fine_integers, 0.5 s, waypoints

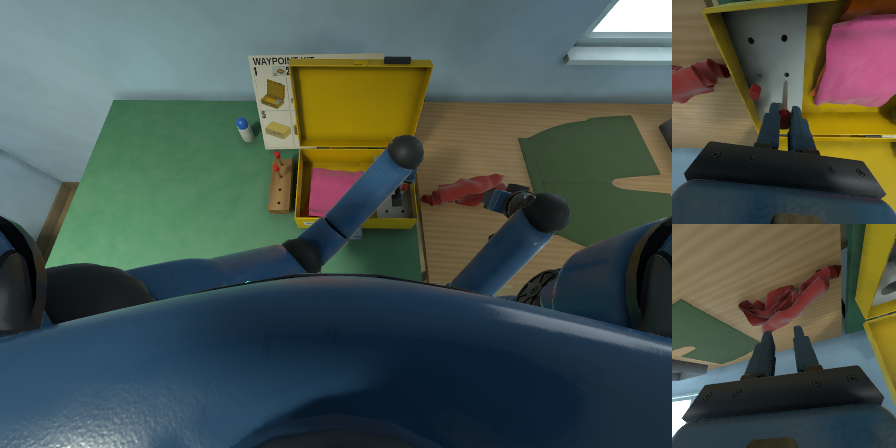R 401 -422 199, 53 -16 -83, 30 96 0, 28. L 494 -164 155, 30 -8 -95, 26 97 0, 17. Base. Head 0 69. Camera 86 0 834, 36 0 -93, 0 -100 0
40096,-42165,19882,3832,25269,-1159,2827,49449,-16394,15495,3689,27999,-592,1659,0,0,0,16,12014

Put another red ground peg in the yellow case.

40111,-42157,19876,3831,25271,-1159,2827,49343,-16331,13411,3724,28310,-575,685,-1,15,2,17,12013
